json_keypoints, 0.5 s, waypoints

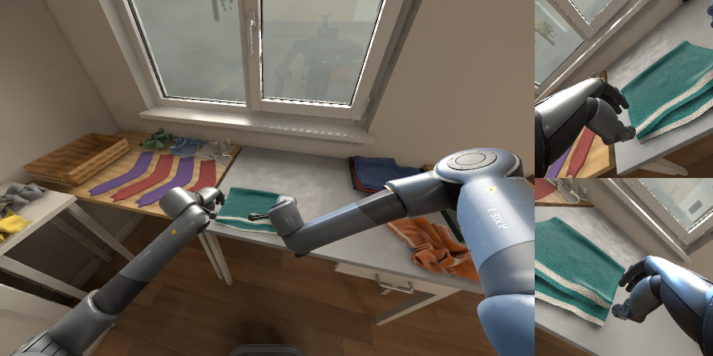R 529 -55 839, 14 -3 -99, 97 -21 14, 36, tips 17 20 124, 26 73 124, 6 73 125, -15 73 121. L 565 192 840, 14 -4 -99, -97 21 -14, 36, tips 17 -21 123, 26 -73 125, 6 -73 124, -15 -73 121. Base. Head 0 42. Camera 134 0 1386, 74 0 -67, 0 -100 0
{"right": {"points": [513.1, -51.4, 958.1, 502.1, -49.4, 835.3, 556.6, -61.0, 843.2], "thumb": [17.0, 20.3, 123.6], "index": [25.9, 73.3, 124.5], "middle": [5.6, 72.9, 124.5], "ring": [-14.9, 72.8, 121.5]}, "left": {"points": [548.7, 197.0, 958.3, 538.0, 198.0, 835.6, 592.0, 186.5, 843.5], "thumb": [17.1, -20.7, 123.3], "index": [25.9, -73.0, 124.7], "middle": [5.6, -72.9, 124.4], "ring": [-14.9, -72.9, 120.9]}, "base": [0.0, 0.0, 0.000], "head": [-0.002, 0.735]}

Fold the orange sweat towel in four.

{"right": {"points": [504.6, -33.8, 954.8, 506.2, -34.7, 832.7, 549.4, -43.5, 841.6], "thumb": [17.1, 24.2, 123.6], "index": [25.8, 69.1, 124.4], "middle": [5.6, 69.2, 124.5], "ring": [-14.9, 68.8, 120.5]}, "left": {"points": [552.6, 202.3, 963.9, 542.0, 203.3, 841.2, 595.7, 191.9, 849.0], "thumb": [17.0, -20.9, 123.3], "index": [25.8, -73.6, 124.8], "middle": [5.6, -72.7, 124.3], "ring": [-14.8, -73.3, 121.2]}, "base": [0.1, 0.0, 0.000]}
